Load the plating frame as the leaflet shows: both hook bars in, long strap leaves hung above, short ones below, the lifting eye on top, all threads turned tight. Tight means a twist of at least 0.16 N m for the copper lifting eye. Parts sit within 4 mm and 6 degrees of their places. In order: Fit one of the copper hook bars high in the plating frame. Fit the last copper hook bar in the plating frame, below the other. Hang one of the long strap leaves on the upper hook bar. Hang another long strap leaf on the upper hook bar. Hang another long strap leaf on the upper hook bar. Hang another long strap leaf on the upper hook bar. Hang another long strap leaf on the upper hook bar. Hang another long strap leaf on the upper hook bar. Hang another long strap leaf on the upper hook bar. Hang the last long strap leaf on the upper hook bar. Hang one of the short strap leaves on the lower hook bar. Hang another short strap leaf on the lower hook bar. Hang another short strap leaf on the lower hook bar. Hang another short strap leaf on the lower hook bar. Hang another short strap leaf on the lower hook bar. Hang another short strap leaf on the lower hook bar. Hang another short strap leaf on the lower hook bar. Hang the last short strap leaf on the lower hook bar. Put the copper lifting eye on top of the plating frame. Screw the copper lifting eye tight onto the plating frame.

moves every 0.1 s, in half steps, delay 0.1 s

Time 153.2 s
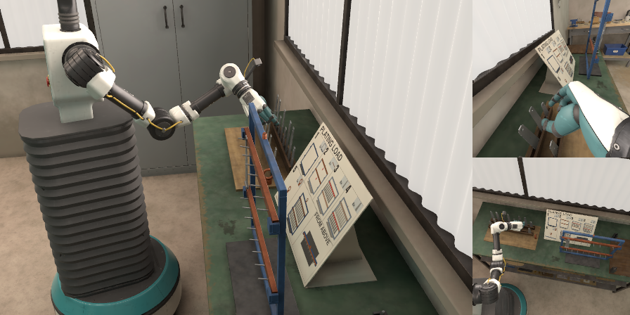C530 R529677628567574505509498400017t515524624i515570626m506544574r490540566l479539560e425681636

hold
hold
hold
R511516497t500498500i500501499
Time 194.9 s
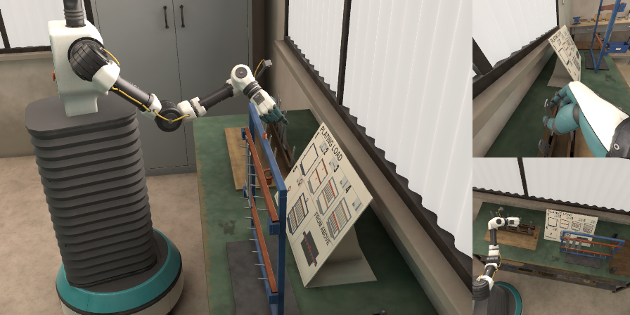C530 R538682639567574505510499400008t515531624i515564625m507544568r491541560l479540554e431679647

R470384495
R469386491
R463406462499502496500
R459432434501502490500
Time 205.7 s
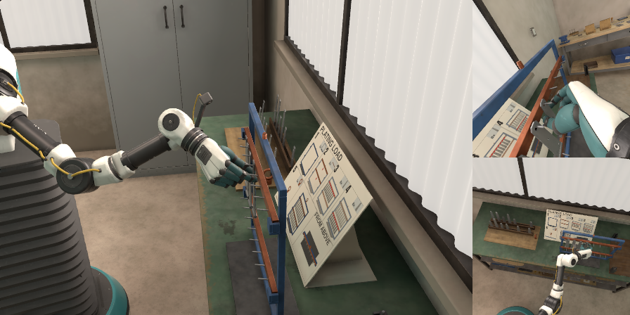C530 R504648490584555507509498400008t515531624i515564625m507544567r490542559l478540554e391662519

Rt500502499i500498499
Rt499500500i500499500
Rt500498500i500502500
Rt500496500i500504500
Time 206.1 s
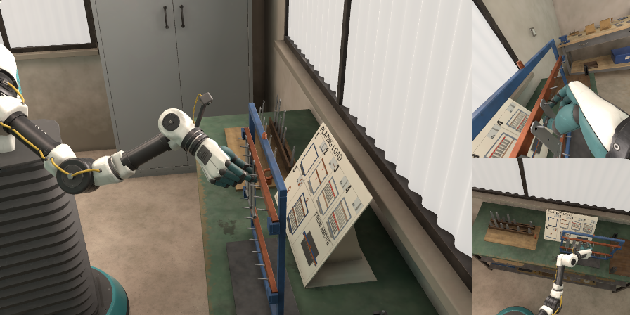C530 R504648490584555507509498400009t514530624i515565625m507544567r490542559l478540554e391662519

Rt501496500i500504500
Rt501496500i500502500m500500502r500500502l500500501
Ri500501500m500499503r500498503l500500502
Rm500500506r500498503
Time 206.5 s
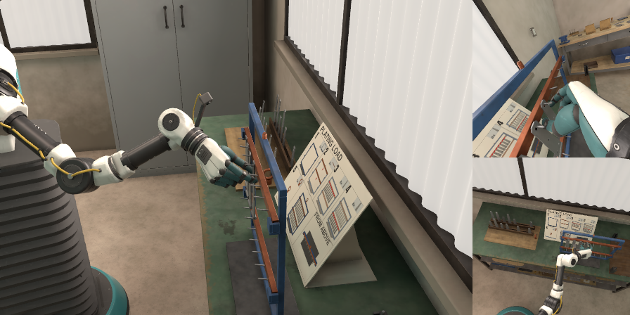C530 R504648490584554507509498400015t515526624i515568625m507544568r490541560l478540555e391662519

R485494500t500499500r500499503l500500502
R465492498
R442490497m500500502r500500502l500500502
R427488501r500500502
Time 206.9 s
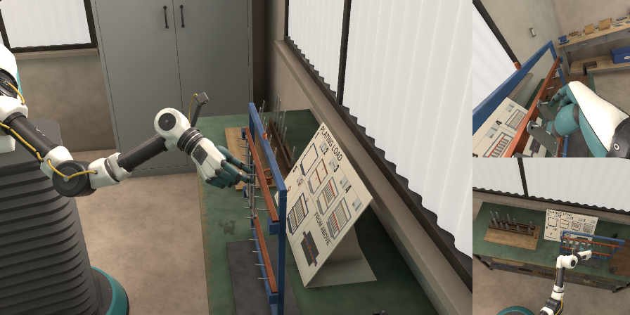C530 R500647489584554507509498400016t515525624i515569625m507544573r490540564l478540557e389663517

R434498526501500502500l501500501
R456514562500500506500
R476530593499500510500r500500501l501499501
R488538611499500510500
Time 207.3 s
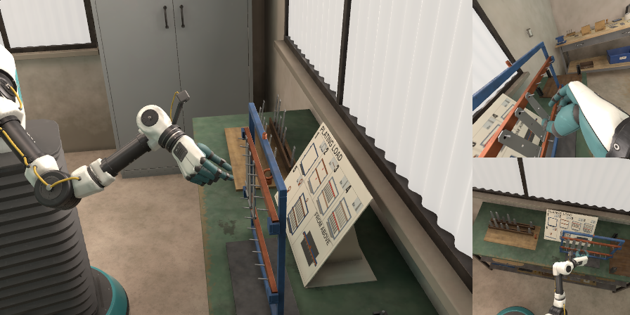C530 R489649496583556507509499400016t515525624i515569625m507543574r490540565l479540558e380665508

R488540617499500510500
R486538615499500510500
R485538612499500510500
R485536612499500510500
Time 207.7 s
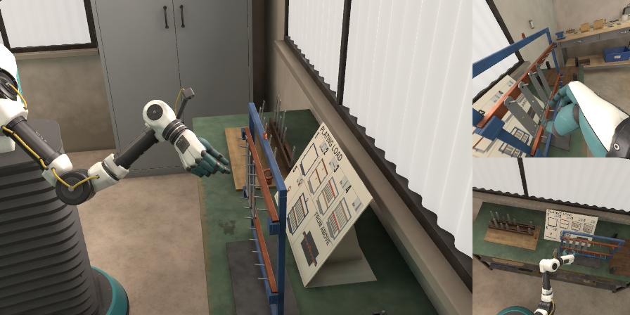C530 R487657518578562506509498400016t515525624i515569625m507543574r490540566l479539559e383676528

R486540615499500510500
R486538617499500510500
R486540615499500510500
R485538612499500510500
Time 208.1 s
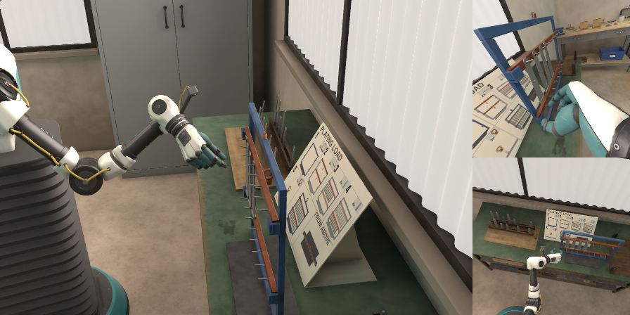C530 R484666540574567505509498400016t515525624i515569625m507543574r490540566l479539559e383682551

R486538611499500510500
R486538611499500510500
R488532597500500508500
R490524574500500506500
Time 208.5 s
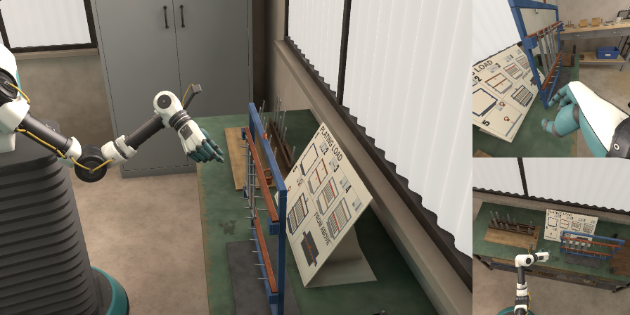C530 R482674562569572504508498400016t515525624i515569625m507543574r490540566l479539559e380682571

R493512546
hold
R496498505
hold
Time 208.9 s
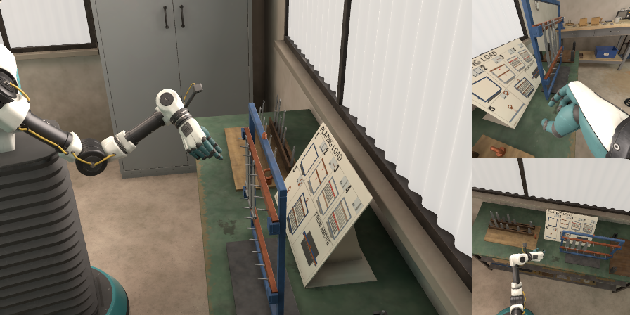C530 R481677570567574504508498400016t515525624i515569625m507543574r490540566l479539559e378681579

R498498501
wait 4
R498498499
hold
hold
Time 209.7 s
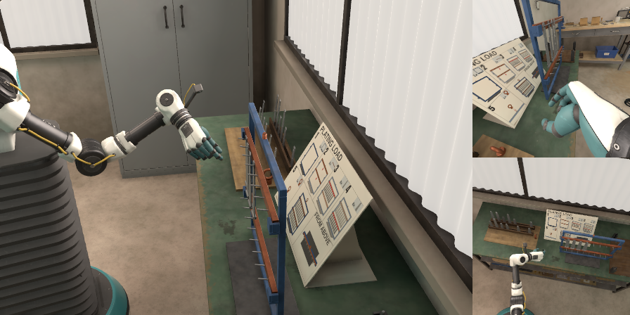C530 R481677569567574505508499400016t515525624i515569625m507543574r490540566l479539559e378681579

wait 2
B503503500
B509509500
B516515500
B522521500
